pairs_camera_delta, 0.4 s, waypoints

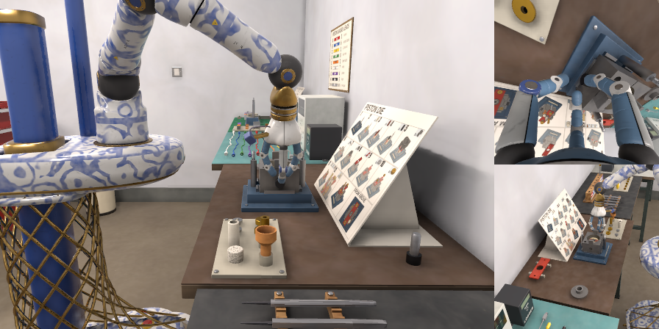R 85 22 883, 1 88 47, 2 -47 88, 26, tips 0 -22 147, 18 12 147, -16 10 147. Base. Camera 337, -1 -97 -24

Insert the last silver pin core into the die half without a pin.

position x=+0 y=-2 z=+0 rotation rx=+0.0 ry=-0.1 rz=+0.1 grip=+2 thumb thumb_x=+0 thumb_y=-1 thumb_z=-1 index index_x=+1 index_y=+0 index_z=+0 middle middle_x=-2 middle_y=+1 middle_z=+0 | base forward=+0 left=+0 turn_left=+0.0
